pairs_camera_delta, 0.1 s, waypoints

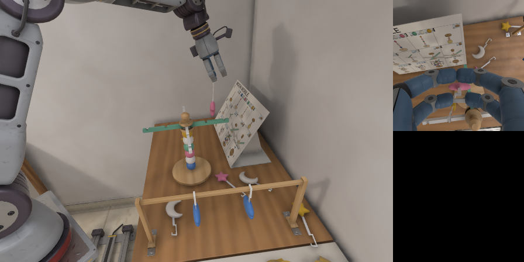R 83 -189 700, 43 74 52, -1 58 -82, 0, tips 19 -9 130, 18 4 130, -18 15 130, -18 -15 131. Base. Camera 1382, -8 -84 -53

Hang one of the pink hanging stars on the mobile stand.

position x=-10 y=+7 z=+27 rotation rx=-0.1 ry=+0.6 rz=+0.6 thumb thumb_x=+0 thumb_y=+1 thumb_z=-1 index index_x=+0 index_y=-3 index_z=-2 middle middle_x=+0 middle_y=-2 middle_z=-1 ring ring_x=+0 ring_y=+3 ring_z=-1 | base forward=+0 left=+0 turn_left=+0.0
